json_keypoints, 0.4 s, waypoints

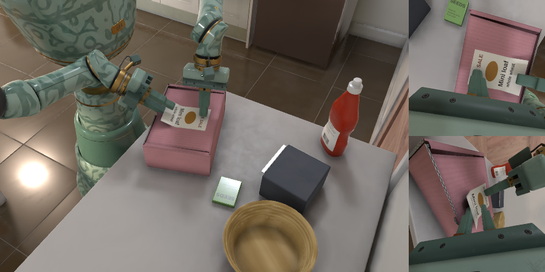R 379 -126 108, 83 25 -50, 48 14 87, 20. L 465 -86 102, 10 -32 -94, -96 -28 0, 0. Base. Camera 797 -706 781, -31 59 -74, 88 47 0
{"right": {"points": [279.2, -156.6, 167.7, 369.2, -129.1, 90.6, 388.3, -123.4, 125.3]}, "left": {"points": [453.2, -47.0, 214.9, 455.6, -88.8, 102.0, 474.8, -83.1, 102.1]}, "base": [0.0, 0.0, 0.000]}

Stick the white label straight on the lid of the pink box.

{"right": {"points": [257.7, -165.0, 181.0, 347.5, -136.5, 104.0, 366.6, -130.7, 138.8]}, "left": {"points": [453.2, -46.3, 211.6, 455.3, -88.0, 98.6, 474.8, -82.2, 98.7]}, "base": [0.1, -0.2, 0.000]}
